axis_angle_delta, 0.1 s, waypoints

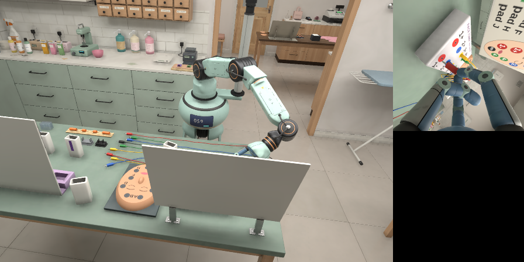R 644 185 120, 40 -73 -55, 25 -49 83, 12, tips 0 29 101, 6 2 143, -7 3 143. Base. Camera 1378 95 755, -84 -8 -54, -12 99 4

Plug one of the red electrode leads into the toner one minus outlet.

position: 0.0 0.0 -0.2; rotation: 0.51 -0.36 0.78 0.2; gripper: 0.0; thumb: 0.0 0.0 0.0; index: -0.9 0.0 -0.5; middle: 0.8 0.0 -0.4
base: 0.1 0.0 0.0
